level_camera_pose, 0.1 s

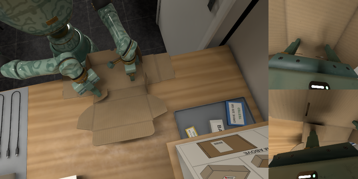R -215 735 240, 36 88 -31, 75 -8 65, 0. L -63 763 371, 1 100 0, -18 0 98, 86. Base. Camera 1578, -6 94 33, 100 6 0
R446684310536588469575492565000 L484691343501600500482500598086 B500500500

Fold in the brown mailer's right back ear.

R446684310536588470575492565000 L484692343500600500483500598086
